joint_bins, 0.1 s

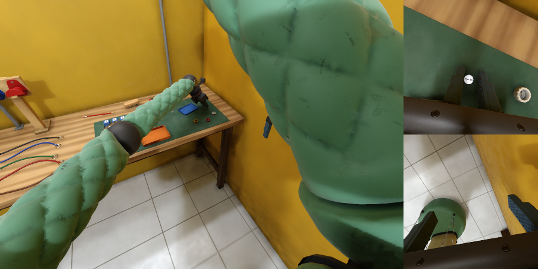R joints 131 -18 136 129 -109 -45 -86, 555 -461 154, 0 0 -100, 0 -100 0, 110. L joints 72 -10 -68 34 74 -60 151, 1026 -294 22, 21 -48 -85, -91 -41 1, 20. Torso joints 639. Camera 146 -26 601, 71 -20 -67, -27 -96 0

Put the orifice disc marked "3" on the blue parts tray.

128 128 128 128 128 128 128 255 128 127 128 126 128 128 127 47 128
